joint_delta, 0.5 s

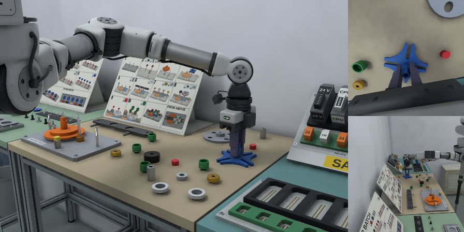R joints -26 101 106 90 78 75 32, 774 -162 26, 0 0 -100, 100 -5 0, 20. Torso joints 596. Base. Camera -24 -594 368, 75 61 -26, 63 -78 -2

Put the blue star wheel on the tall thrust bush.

R435541462555472523534492 B500500500
